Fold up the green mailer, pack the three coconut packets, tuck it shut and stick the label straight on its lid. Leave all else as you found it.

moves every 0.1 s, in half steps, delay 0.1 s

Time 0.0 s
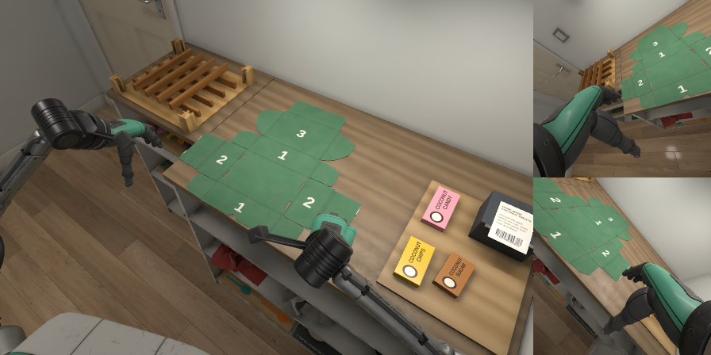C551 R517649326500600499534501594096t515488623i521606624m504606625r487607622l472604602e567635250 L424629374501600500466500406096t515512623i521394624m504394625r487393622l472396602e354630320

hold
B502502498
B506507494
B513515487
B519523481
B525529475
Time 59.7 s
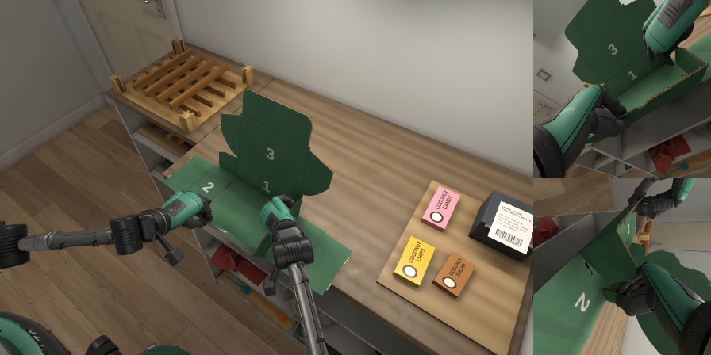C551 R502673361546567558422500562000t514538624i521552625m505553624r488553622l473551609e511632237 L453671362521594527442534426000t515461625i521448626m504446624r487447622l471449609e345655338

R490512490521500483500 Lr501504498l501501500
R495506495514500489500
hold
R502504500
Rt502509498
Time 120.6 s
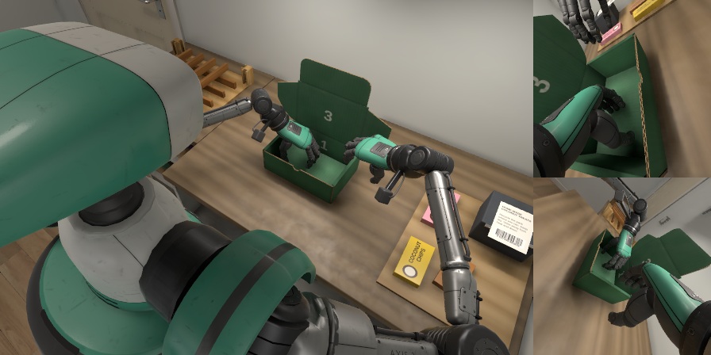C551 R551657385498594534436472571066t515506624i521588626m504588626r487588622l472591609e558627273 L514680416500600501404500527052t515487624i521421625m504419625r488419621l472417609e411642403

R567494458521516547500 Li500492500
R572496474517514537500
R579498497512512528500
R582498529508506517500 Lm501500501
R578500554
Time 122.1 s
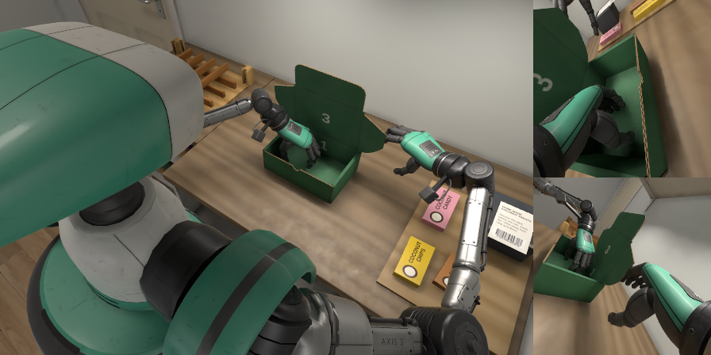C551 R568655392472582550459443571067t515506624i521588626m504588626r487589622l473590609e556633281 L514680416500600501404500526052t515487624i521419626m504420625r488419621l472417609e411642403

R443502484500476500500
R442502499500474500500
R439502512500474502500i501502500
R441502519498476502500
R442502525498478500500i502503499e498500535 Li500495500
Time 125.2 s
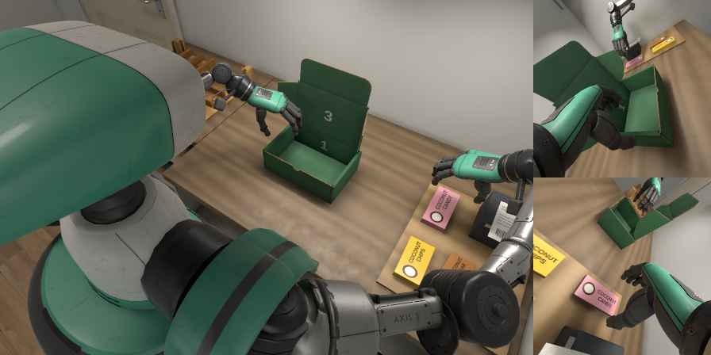C551 R604660369513598518421499562081t515499624i521595625m504595625r487596622l472597606e561617289 L501655423532594491409533524068t515495624i521412625m504412625r488411621l472409609e392642403

R500502500 L434500554490500465500
L430502561493500479500
L429504565
L437502557500500498500
L450500544
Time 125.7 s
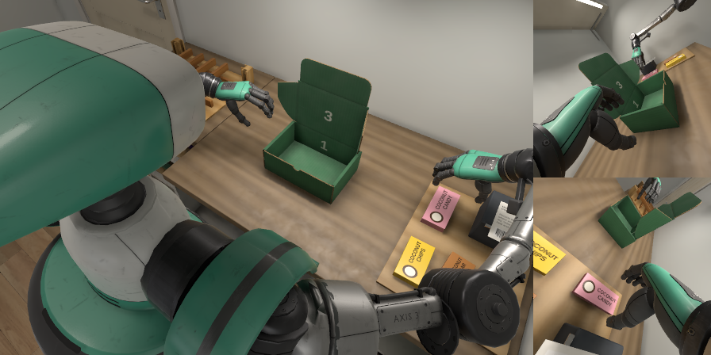C551 R604660369514597518421500562081t515499624i521595625m504595625r487596622l472597606e561617290 L483654437555582485421557521068t515495624i521412625m504412625r488411621l472409609e380645396

L472502523
L492500508
hold
L500500500
hold
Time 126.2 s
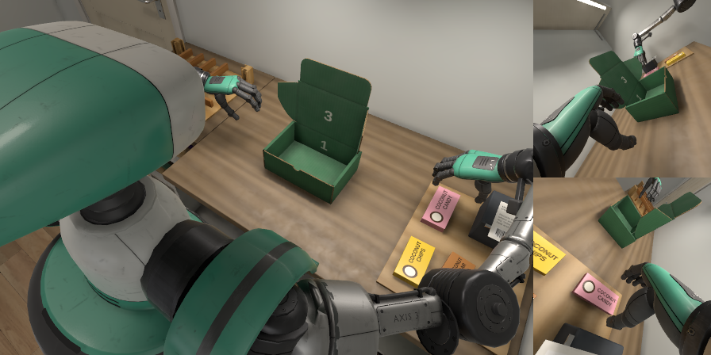C551 R604660369514597518421500562081t515499624i521595625m504595625r487596622l472597606e561617290 L477654443556582485421558521068t515495624i521412625m504412625r488411621l472409609e379644397

hold
R498498498 L500500498
R497496497 L500502498
hold
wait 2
R491528506500498500500
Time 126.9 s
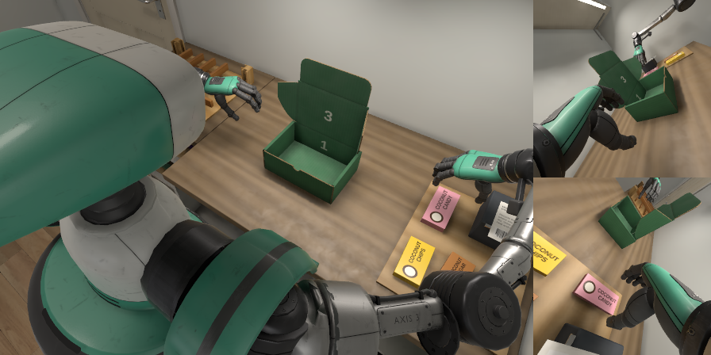C551 R604659369514597518421500562081t515499624i521595625m504595625r487596622l472597606e561617289 L477654443555582485421557521068t515495624i521412625m504412625r488411621l472409609e379644396

R486556509500496500500
R489568507
R497562503t500503500i500496500m500498500r500498500l500498501
R500552500t500505500i500494500m500495500r500495500l500497501
R500542500t500505500i500494500l500496502
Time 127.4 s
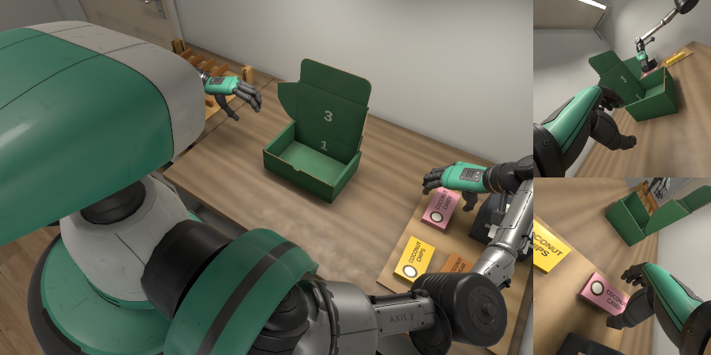C551 R601672370513597518420500561080t515499624i521594625m504595625r487595622l472596607e560622290 L477654443555582485421557521068t515495624i521412625m504412625r488411621l472409609e379644396

R500530498t500505500i500494500m500495500r500495500
R500522498t500505500i500494500m500495500r500495500l500494502
R500512500t500505500i500494500m500495500r500495500l500492501
Rt500505500i500494500m500495500r500495500
Rt500505500i500495500m500495500r500495500l500496500
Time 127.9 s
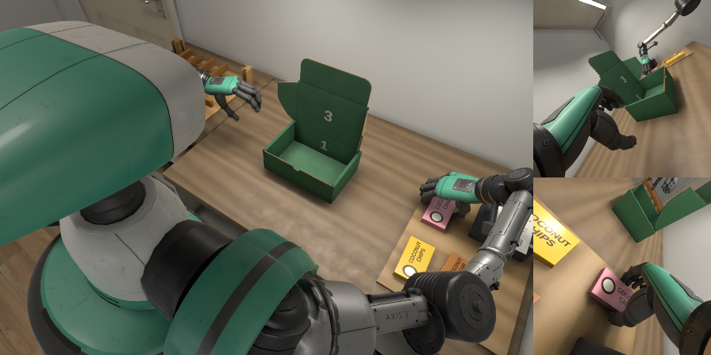C551 R601680370513597518420499561063t515507624i521584625m504586626r487587622l473587609e558624292 L477654443555582485421557521068t515495624i521412625m504412625r488411621l472409609e379644396

Rt500505500i500495500m500495500r500495500l500495500
Rt500504500i500495500m500495500r500495500l500495500
Rt500499500i501500500m500495500r500495500l500495500
Rt500502500i500499500m500499500r500494500l500497500
Rt500508500i500497500r500496500
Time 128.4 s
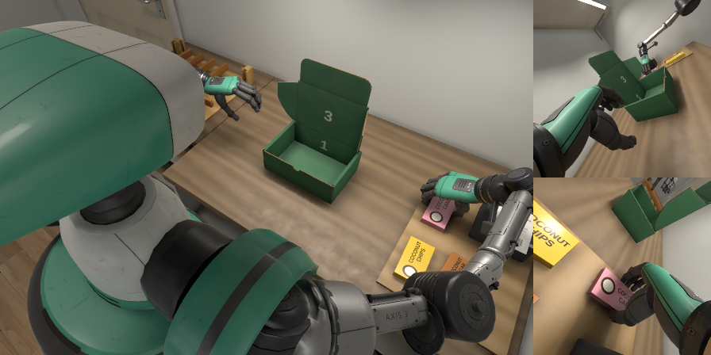C551 R601680370513597518420499561054t515511624i521580625m504580626r487579622l473579609e558624292 L477654443555582485421557521068t515495624i521412625m504412625r488411621l472409609e379644396

Rt500514499i500494500m500499499r500499500
Rt500514499i500493500m500497499r501498499
Rt500514498i500492499m500495499r501497499l500499500
Rl500498500
R500498500
R500478500
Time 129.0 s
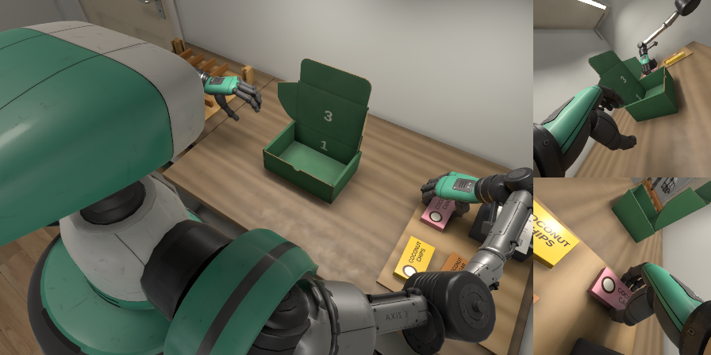C551 R601680370513597518420499561051t516513624i521579625m504579625r488578622l473577609e558624292 L477654443556582485421557521068t515495624i521412625m504412625r488411621l472409609e379644396

R500456500
R495434503500502500500e510478481
R485424505500506500500e512478473
R472418512500514500500e508484463
R457420518500524500500e509486457
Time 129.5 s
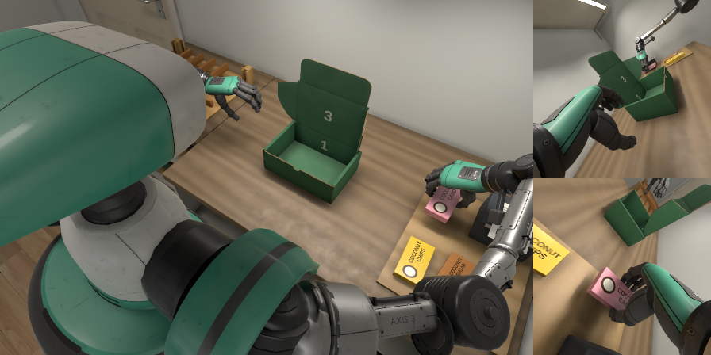C551 R600668371514597518422500562051t516513624i521579625m504579625r488578621l473576609e560621288 L477654443555582485421557521068t515495624i521412625m504412625r488411621l472409609e379644396

R433434511500534500500
R407454498500544500500
R386474487502554500500
R371488482502560502500
R360494480503562503500
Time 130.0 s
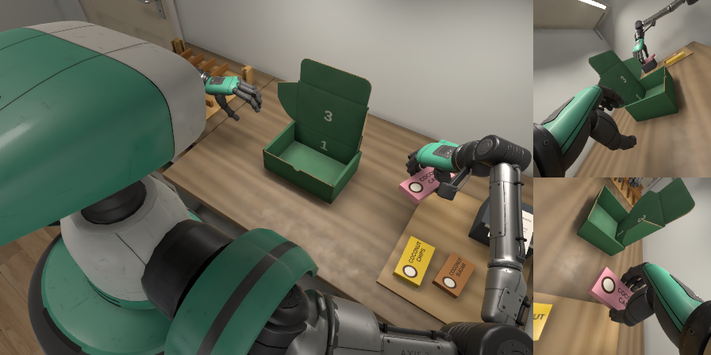C551 R581653372521597511448501585051t516513624i521579625m504579625r488578621l473576609e561618269 L477654443555582485421557521068t515495624i521412625m504412625r488411621l472409609e379644396

R359494482501562504500
R365496500501564504500
R376498522500568502500
R387498552502572502500
R396498577502572502500
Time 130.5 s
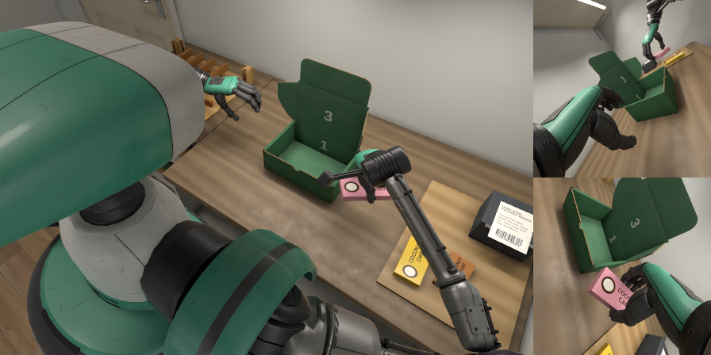C551 R546652369522597498504501600051t516513624i521579625m504579625r488578621l473576609e560619266 L477654443555582485421557521068t515495624i521412625m504412625r488411621l472409609e379644396

R405500589500566500500
R412500591500556500500e441530677
R430500589500534500500
R454500588500514500500
R482502584
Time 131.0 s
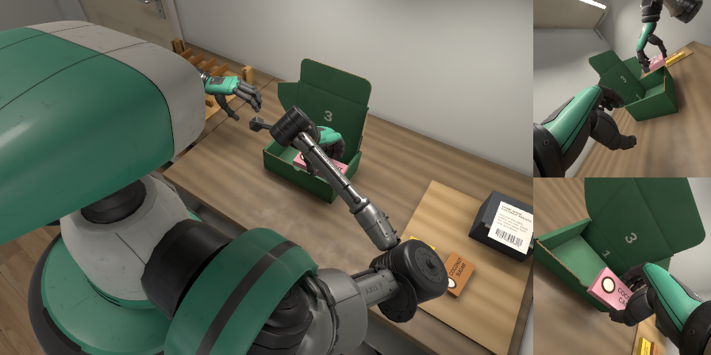C551 R523653390518598488554500584051t516513624i521579625m504579625r488578621l473576609e549632309 L477654443555582485421557521068t515495624i521412625m504412625r488411621l472409609e379644396

R503502577
R514502562
R516502546
R512500526
hold
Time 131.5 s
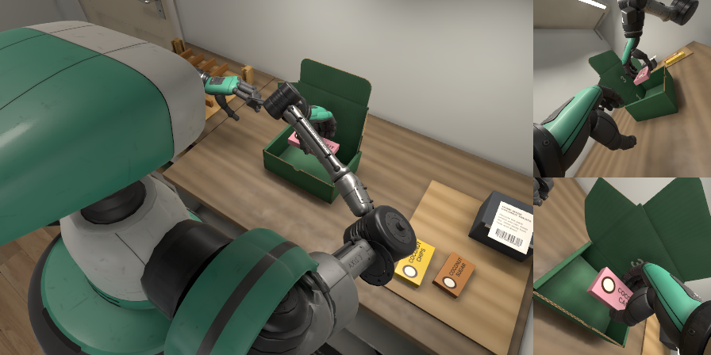C551 R522653409518597487555501583051t516513624i521579625m504579625r488578621l473576609e541629322 L477654443555582485421557521068t515495624i521412625m504412625r488411621l472409609e379644396

hold
hold
R500532500 L511500530
R500564500t498513498r499498500 L524500562
R502578500e497524484 L537500576500498500500
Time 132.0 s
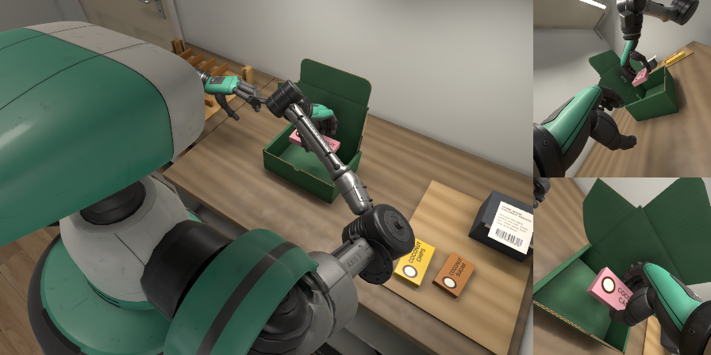C551 R522655410518598488555500584051t516513624i521579625m504579625r488578621l473576609e541630322 L477654445556582485421557521068t515495624i521412625m504412625r488411621l472409609e381644398

R502576500e497520486 L545500572
R500570500 L549498555
R498564498 L551498534
R500546498 L548498504
R500532498t500510499i500494499m500497499 L543498482
